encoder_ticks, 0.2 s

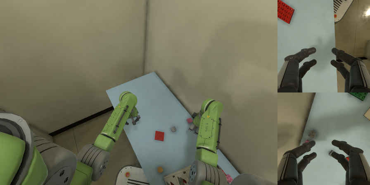R joints 13 -19 55 59 140 114 -23, 456 -295 139, 2 -4 -100, -89 46 -3, 42, tips 18 -29 146, 18 29 146, -18 29 146, -18 -28 146. L joints -12 -27 64 53 35 -110 -14, 434 125 127, 0 0 -100, -49 87 0, 40, tips 19 28 146, 18 -28 146, -18 -27 146, -18 28 146. Torso joints 831. Base. Camera 105 12 927, 57 10 -82, 17 -99 0
2198,1831,2670,2719,3646,3342,1783,42,18,-29,146,18,29,146,-18,29,146,-18,-28,146,1917,1743,2776,2650,2452,801,1893,40,19,28,146,18,-28,146,-18,-27,146,-18,28,146,831,0,0,2048

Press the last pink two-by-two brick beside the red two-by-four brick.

2181,1881,2653,2678,3654,3316,1710,42,18,-29,146,18,29,146,-18,29,146,-18,-28,146,1917,1744,2776,2649,2452,801,1892,40,19,28,146,18,-29,146,-18,-27,146,-18,28,146,831,0,0,2048
